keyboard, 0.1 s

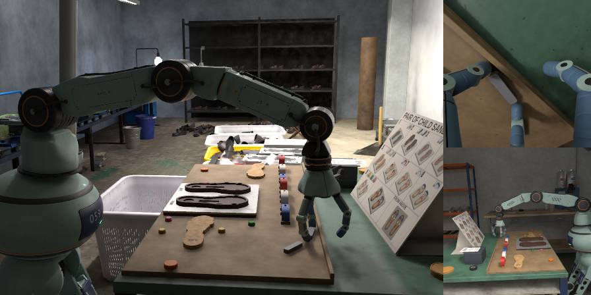R 225 411 989, 5 100 -2, 18 -3 -98, 75, tips 0 -45 147, 39 23 146, -39 23 146. Base. Camera 1299, 0 21 98, 100 1 0

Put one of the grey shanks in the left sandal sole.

> f1 x13 thumb 0 3 -1 index -3 -2 -1 middle 3 -2 -1
